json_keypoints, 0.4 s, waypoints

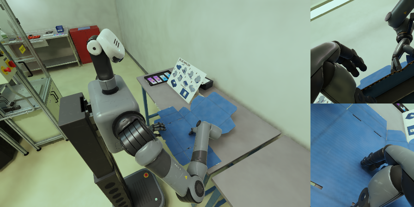R 495 -96 899, -1 0 -100, 9 100 0, 96, tips 17 -13 122, 29 104 124, 6 107 125, -18 107 121. L 326 72 898, 92 -31 -25, -23 7 -97, 50, tips 17 -14 124, 27 -80 125, 6 -80 125, -16 -80 121. Base. Camera 23 -527 1737, 30 70 -64, 90 -43 -5
{"right": {"points": [496.2, -95.8, 1019.0, 489.9, -153.8, 899.2, 500.6, -38.3, 898.8], "thumb": [17.2, -12.7, 121.6], "index": [28.9, 104.1, 124.2], "middle": [5.6, 106.8, 124.7], "ring": [-18.0, 106.9, 121.4]}, "left": {"points": [215.4, 108.3, 927.1, 317.5, 74.2, 863.5, 334.0, 69.1, 931.7], "thumb": [16.8, -13.5, 123.8], "index": [26.6, -80.4, 124.6], "middle": [5.6, -80.3, 124.8], "ring": [-15.6, -80.4, 121.0]}, "base": [0.0, 0.0, 0.000]}

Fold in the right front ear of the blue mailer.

{"right": {"points": [495.9, -96.1, 1007.9, 489.9, -154.2, 888.1, 500.2, -38.6, 887.7], "thumb": [17.2, -12.9, 122.6], "index": [28.9, 106.0, 124.1], "middle": [5.6, 107.0, 124.8], "ring": [-17.8, 106.8, 121.4]}, "left": {"points": [219.4, 107.9, 926.7, 321.6, 73.8, 863.0, 338.2, 68.6, 931.7], "thumb": [16.9, -13.5, 123.9], "index": [26.7, -81.2, 124.7], "ring": [-15.8, -80.2, 121.0]}}
